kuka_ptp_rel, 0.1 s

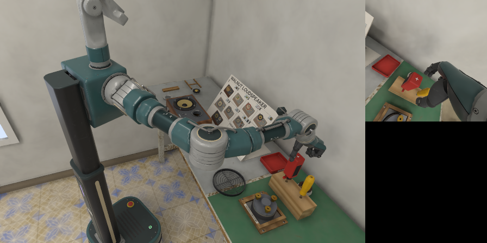R joints 30 93 -31 73 90 -52 5, 473 -655 258, 0 0 -100, 93 -38 -1, 70, tips 15 5 125, 23 89 126, 6 90 125, -10 40 66, -21 39 60. Torso joints 770. Base. Camera -298 -782 898, 56 55 -62, 72 -69 3

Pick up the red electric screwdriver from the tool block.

PTP_REL {A1 -0.12, A2 0.10, A3 -0.18, A4 0.11, A5 0.13, A6 0.26, A7 0.07}
GRIP(69.4)
